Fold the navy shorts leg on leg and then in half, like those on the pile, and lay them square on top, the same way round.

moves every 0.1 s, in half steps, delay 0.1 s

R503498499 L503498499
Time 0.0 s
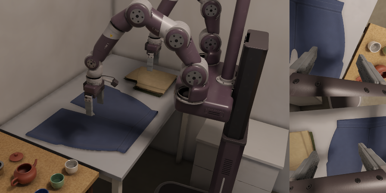C530 R519673628499600500467500406094e558557622 L456690545501600500467500406094e499577539

R503504499 L503504499
R502518501e497518501 L503516499e500520500
R502534501e500536500 L502532501e500536500
R502544501e497546501 L502546501e497546501
R500548500e493546500 L502548501e494546501
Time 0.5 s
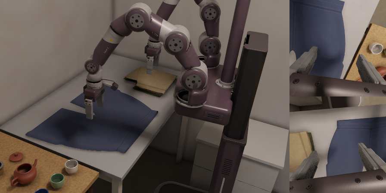C530 R519680628499600500467500406094e557563623 L456697545501600500467500406094e498584539

R503544499e496544500 L503544499e497544501
R503540499e500540500 L503540499e500542500
R503538499e500540500 L503536499e500540500
R503528499e507536500 L503528499e504534500
R503512499e511522498 Le506522499
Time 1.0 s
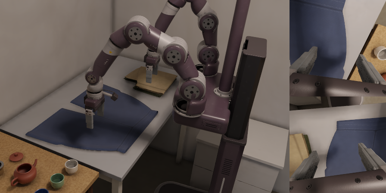C530 R519691628499600500467500406094e557575623 L456708545501600500467500406094e498595539

L502500501
L502498501
hold
hold
R489504514 L514502511
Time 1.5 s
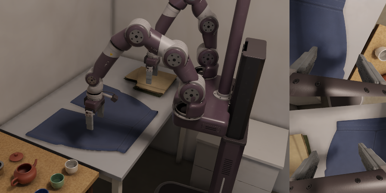C530 R519691628499600500467500406094e558575622 L456708545501600500467500406094e499596539

R474508529501502503500 L528504523
R466510538502502504500 L534504532500502500500
R460510543502502504500 L540504538
R454512546501504506500 L545506541502502501500
R450514551503504507500 L548508543
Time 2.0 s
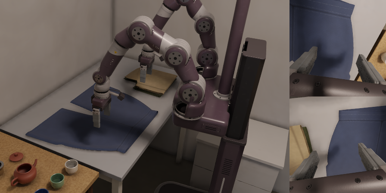C530 R509694638497600501464500407094e550580628 L466710554500600500466500406094e503594544

R448514555503504507500 L551508547500502500500
R445514555503502507500 L554508549
R444514557503502507500 L554506549500502500500
R444514557503504507500 L554508549503504499500
R445514555504504505500 L551508547
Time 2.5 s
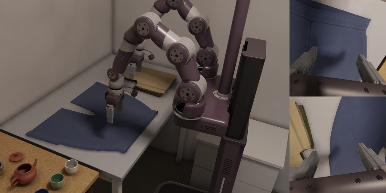C530 R495698652492600503462499407094e542586635 L478712566500600499464499407094e508593551

R449512553504504505500 L550508544500502500500
R453510548503504507500 L547508542500502500500
R455510545503502507500 L542506539
R462510537502502504500 L537504531
R472506529502502504500 L531504525501502498500
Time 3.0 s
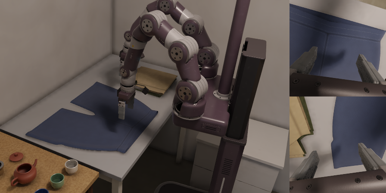C530 R481702667489599505459500409094e533596643 L491715578499600499463499407094e515593561

R483502515 L517502514
L507500504
R501498498
hold
hold
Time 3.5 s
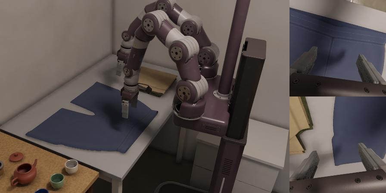C530 R479703669487599505459500409094e532598644 L494715580500600500462500408094e516593563

hold
R501496498 L501498498
R502496497 L502496497
hold
L501498498
hold
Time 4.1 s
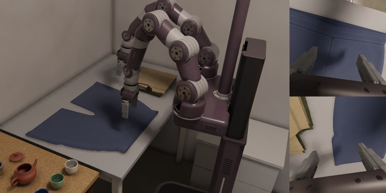C530 R479702669487599506459500409094e532597644 L494715580500600500462500408094e516593562

hold
R491506503501500503500 L511504509
R481512511503502507494 L519508522502502501494
R473518516505502508500 L525510531502504501500
R469522518505502508496 L531512534500504500492
R464524519503502509500 L533514538500504500500
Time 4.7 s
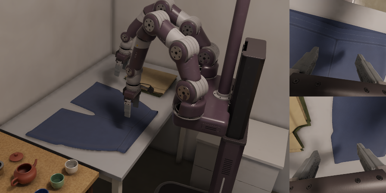C530 R474706672484598508458500409084e529602646 L498717585500600500460500408084e518595567

R461526520505502510496 L533514541500504500496
R459528523505502510500 L536514544501504498500
R459528523505502510496 L539516547501506498496
R456530524507502512500 L541516548
R453530525506500513495 L541516548503504499495
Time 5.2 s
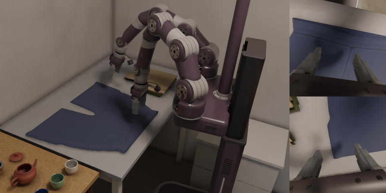C530 R463714678475596512456500410076e523613649 L507722597500600499456499410076e524600577

R456528524506500513500 L539516547503506499500
R456528524507502512496 L539516547500506500496
R457528522507502512500 L538516544500504500500
R460526522505502510497 L537516543503504499497
R463522521505502510500 L533514538503504499500
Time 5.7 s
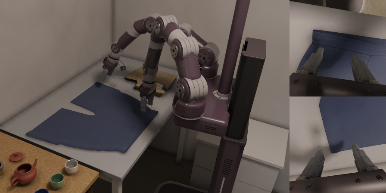C530 R450723685466592517455500411064e518627652 L517726610499600499452499412064e531605586

R466520519505502510500 L531512534501504498500
R471518515503502509500 L527510529501504498500
R478514512503502507500 L523508524
R487506506 L513504513
R497500501503500502497 L505498503502502501497
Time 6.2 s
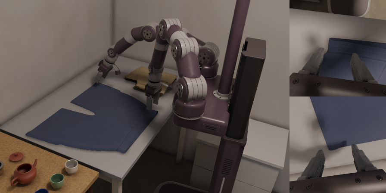C530 R442728690460590520454500411064e516636653 L524730619500600500450500413064e535609591

R501498498502500501500 L502498497502502501497
L500498496
R501496498
hold
hold
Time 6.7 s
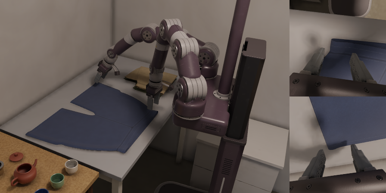C530 R442728690460589521454500411061e516636653 L524730619499600500449500414061e535609591

R500502500 L501504498
R497508501 L501510498
R495514504 L500514496
R495518504 L500518496
R492518505 L499520497
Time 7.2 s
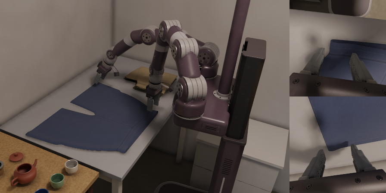C530 R441732691460589521454500411061e516641654 L524733619500600500449500414061e534612592

R492518505 L501520498
R492518505 L502520497
R492520505 L500520496
R492518505 L500518496
R495516504 L501516498
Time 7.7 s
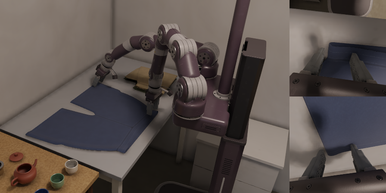C530 R438738693460589521454500411061e515651654 L524739618500600500449500414061e533616594

R495512504 L501514498
R499514502 L500512496
L499506497
hold
R503514499501500498500
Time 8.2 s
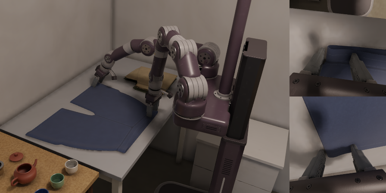C530 R437738694459589520454499411061e516656654 L524741618499600500449500414061e533618595

hold
hold
R500508496502500497494 L499504494501500498494
R499506494504500498487 L495504492501500498487
R497504493 L497502491
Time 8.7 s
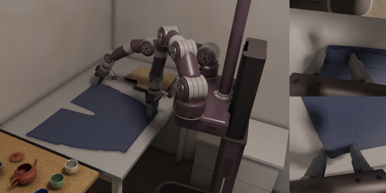C530 R437738694459589520454499411048e515656654 L524741618499600500449500414048e533618594

R498504492501502498490 L498502492500500500490
R499504490501502498490 L497504491500498500490
R499504490503500499494 L497502491501498498495
R499504490 L498502489501500498500
R499504490500500500493 L498504489500500500492
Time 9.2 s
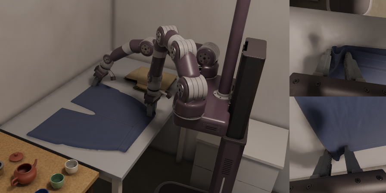C530 R436738692459589521454500411032e515655653 L523741616500600500449500414033e532618594

R499506490 L496502488500500500500
R499504490501500498493 L498502489500500500494
R499504487 L498504489
R499504487500500500493 L498502489500500500492
R498504489 L496502488
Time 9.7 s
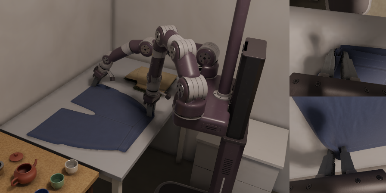C530 R435738690459589521454500411012e514655652 L522741614499600500449500414011e531617593

R499504490500500500494 L498504489501500498494
R499504490501500498494 L498502489500500500494
R499504490 L497502486
R501504491
hold
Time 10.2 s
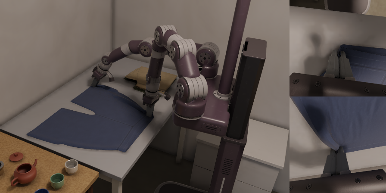C530 R434738688460589521454500411004e514655651 L521741613499600500449500414006e530617592

hold
hold
R503492492 L500496496
R504478491498502499500 L500488493
R503462488 L500482493
R508452484500502500500 L502476494500502500490
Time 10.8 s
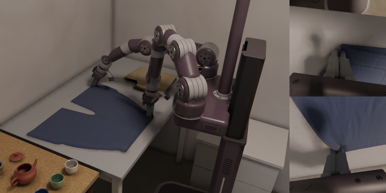C530 R434736687460589521453500412004e513649650 L520739612499600500449500414006e530615591

R510448480502504501500 L502472494
R510448478500504500500 L501474491
R509448475500504500500 L499474490500502500500
R510448473500504500500 L497474491500504500500
R512450470500506500500 L496474488498504499500
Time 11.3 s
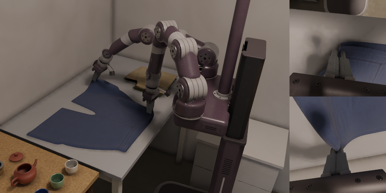C530 R436722682460589523450500413004e514632647 L520732611499600500448500415006e530609588

R513450468499506497500 L496474488500506500500
R514456466499506497500 L497478486500506500500
R514460466500504500500 L497480486500506500500
R512466470500504500500 L496484488
R512472474 L497486491500504500500
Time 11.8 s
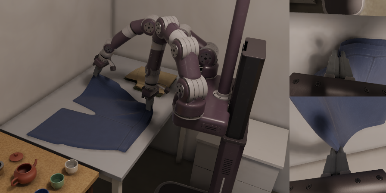C530 R439711674461589524447500416004e516621642 L519727608500600500444500417006e530604585

R507484485500502500500 L499492494
R503494495500502500500
L501498498
hold
hold
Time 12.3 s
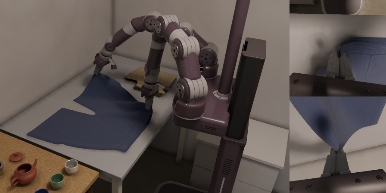C530 R440708671462589525445500417004e517617640 L518725607500600500442500418006e530603583

hold
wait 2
B501500503
B504502512
B509505527
R498498496 B514508541
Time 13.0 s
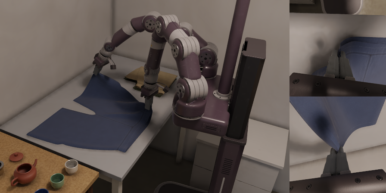C530 R437708668461589524447499415004e512617637 L516725605500600500444500417006e527603581

B519510553
B522511562
B523512568
B523513571
B523513570
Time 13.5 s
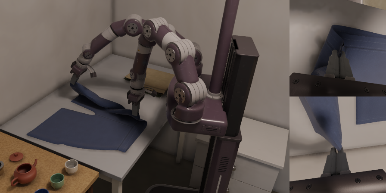C530 R406708629457589515467500406004e485617615 L497725586500600500464500407006e513603564

B522512566
B520511558
B516509547
B512506534
B507503520
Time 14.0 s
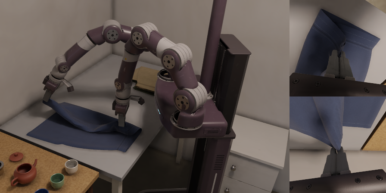C530 R385708585455589505489500401004e467617591 L484725563500600500485500401006e505603547

hold
hold
hold
hold
hold
